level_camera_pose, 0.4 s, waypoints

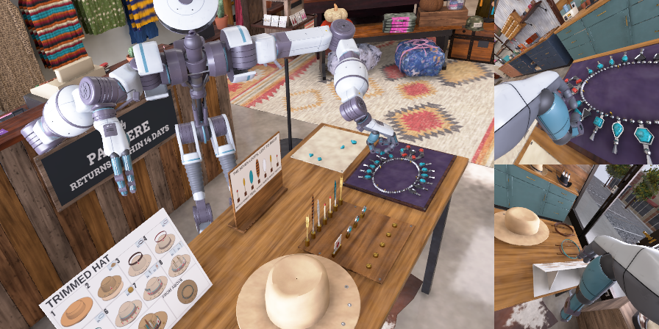R -417 679 1000, 0 100 0, 27 0 -96, 119, tips 21 -14 152, 30 130 154, 6 130 155. L 481 1028 1521, 7 100 -1, -100 7 -6, 3, tips 24 -41 133, 27 -72 135, 9 -55 85. Base. Camera 1067, -6 56 83, 100 10 0
R396670500500600500527500404119t500500500i500500500m500500500 L620757630507600499400507494003t500500500i500500500m500500500 B500500500

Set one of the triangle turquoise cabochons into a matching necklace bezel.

L621757630507600501401507490000t500498499i500502499m500500501
